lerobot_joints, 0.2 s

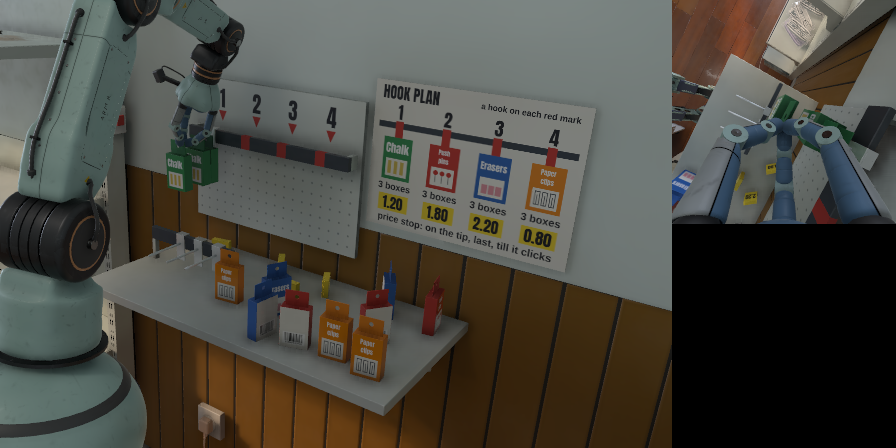R joints -15 13 89 21 68 8, 459 215 294, -3 38 -93, 100 -1 -4, 0, tips 0 -9 146, 6 3 145, -6 4 145. Torso joints 280. Base. Camera -575 -799 626, 81 48 -34, 53 -85 6
{"j1.pos": -14.9, "j2.pos": 13.2, "j3.pos": 88.6, "j4.pos": 21.4, "j5.pos": 68.3, "j6.pos": 8.2, "grip.pos": 0, "thumb_x.pos": 0.0, "thumb_y.pos": -9.3, "thumb_z.pos": 145.9, "index_x.pos": 5.6, "index_y.pos": 3.3, "index_z.pos": 145.3, "middle_x.pos": -5.6, "middle_y.pos": 3.6, "middle_z.pos": 144.7, "t1.pos": 280.4, "forward.pos": 0.0, "left.pos": 0.0, "turn_left.pos": 0.0}

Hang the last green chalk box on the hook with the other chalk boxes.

{"j1.pos": -13.8, "j2.pos": 14.8, "j3.pos": 86.6, "j4.pos": 23.4, "j5.pos": 69.6, "j6.pos": 7.0, "grip.pos": 0, "thumb_x.pos": 0.0, "thumb_y.pos": 0.4, "thumb_z.pos": 140.4, "index_x.pos": -6.1, "index_y.pos": -3.7, "index_z.pos": 137.5, "middle_x.pos": 4.6, "middle_y.pos": -2.9, "middle_z.pos": 137.9, "t1.pos": 280.4, "forward.pos": -0.1, "left.pos": 0.1, "turn_left.pos": 0.0}
